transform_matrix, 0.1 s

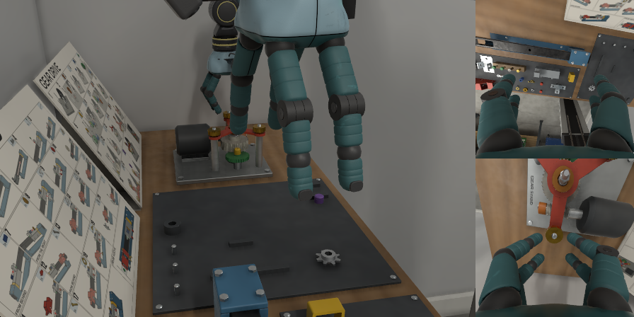R 327 -566 968, 1 0 -100, 100 3 1, 35, tips 18 -25 131, 19 26 131, -19 25 131, -19 -25 131. L 489 163 1156, 0 0 -100, 0 -100 0, 112, tips 19 66 131, 19 -66 131, -19 -66 131, -19 66 131. Base. Camera 627 473 1286, -28 -88 -39, -95 31 -2
right matrix: -0.030 1.000 0.010 0.327 1.000 0.029 0.003 -0.566 0.003 0.010 -1.000 0.968; gripper: 0.035; thumb: 0.018 -0.025 0.131; index: 0.019 0.026 0.131; middle: -0.019 0.025 0.131; ring: -0.019 -0.025 0.131
left matrix: 1.000 0.000 -0.002 0.489 0.000 -1.000 0.001 0.163 -0.002 -0.001 -1.000 1.156; gripper: 0.112; thumb: 0.019 0.066 0.131; index: 0.019 -0.066 0.131; middle: -0.019 -0.066 0.131; ring: -0.019 0.066 0.131
base: 0.000 0.000 0.000

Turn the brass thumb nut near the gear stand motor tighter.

right matrix: -0.028 1.000 0.011 0.326 1.000 0.028 0.002 -0.566 0.002 0.011 -1.000 0.957
left matrix: 1.000 0.000 -0.003 0.489 0.000 -1.000 0.000 0.163 -0.003 0.000 -1.000 1.156
